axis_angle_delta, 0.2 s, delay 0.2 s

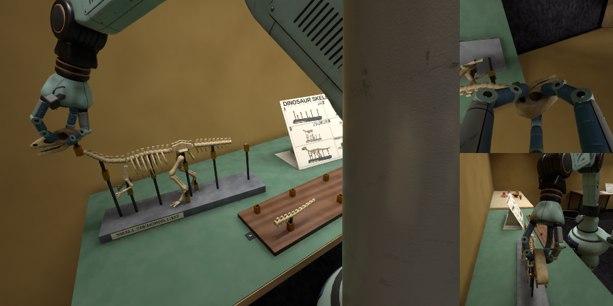R 526 435 287, 22 44 -87, 62 63 47, 30, tips 0 -22 145, 17 7 144, -25 14 146. Base. Camera -91 310 408, 82 -43 -39, -50 -86 -9

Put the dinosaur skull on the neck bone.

position: 0.1 0.4 -1.0; rotation: -1.00 -0.05 -0.01 1.9; gripper: 1.5; thumb: 0.0 0.2 -0.1; index: -0.2 0.1 -0.1; middle: 0.9 -0.7 -0.4
base: 0.0 0.0 0.0
